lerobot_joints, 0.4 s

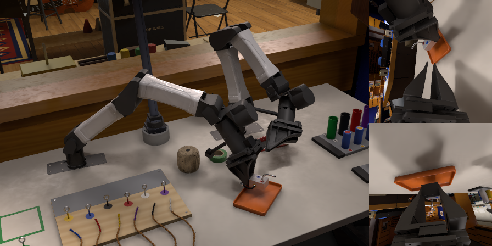R joints 57 52 52 39 100 12, 403 183 49, 47 40 -78, -65 76 -1, 35. L joints -31 -18 152 8 38 61, 339 284 98, 73 -47 -49, -54 3 -84, 14. Camera 1394 -295 856, -84 24 -49, 30 95 -4
{"right_j1.pos": 56.6, "right_j2.pos": 51.6, "right_j3.pos": 52.2, "right_j4.pos": 39.0, "right_j5.pos": 100.1, "right_j6.pos": 12.2, "right_grip.pos": 46, "left_j1.pos": -31.0, "left_j2.pos": -18.3, "left_j3.pos": 152.3, "left_j4.pos": 7.8, "left_j5.pos": 38.4, "left_j6.pos": 60.9, "left_grip.pos": 19}

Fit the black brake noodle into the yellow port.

{"right_j1.pos": 56.4, "right_j2.pos": 53.8, "right_j3.pos": 52.5, "right_j4.pos": 36.8, "right_j5.pos": 99.5, "right_j6.pos": 11.4, "right_grip.pos": 39, "left_j1.pos": -31.0, "left_j2.pos": -18.3, "left_j3.pos": 152.3, "left_j4.pos": 7.8, "left_j5.pos": 38.4, "left_j6.pos": 60.9, "left_grip.pos": 18}
